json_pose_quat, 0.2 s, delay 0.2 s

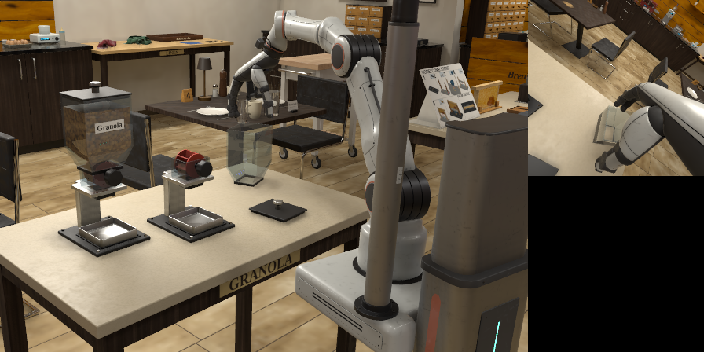R 758 -50 1106, -17 3 -99, 94 32 -15, 125, tips 21 -6 177, 34 140 178, 9 140 178, -14 57 94, -31 55 85. Camera -812 937 1506, 79 -53 -31, -55 -84 3
{"arm": {"position": [0.758, -0.050, 1.106], "rotation": [0.076, -0.584, -0.808, 0.037], "gripper": 0.125, "thumb": [0.021, -0.006, 0.177], "index": [0.034, 0.140, 0.178], "middle": [0.009, 0.140, 0.178], "ring": [-0.014, 0.057, 0.094], "little": [-0.031, 0.055, 0.085]}}

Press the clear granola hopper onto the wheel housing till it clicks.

{"arm": {"position": [0.817, -0.084, 1.089], "rotation": [0.006, -0.476, -0.880, 0.002], "thumb": [0.022, -0.007, 0.177], "little": [-0.030, 0.055, 0.084]}}
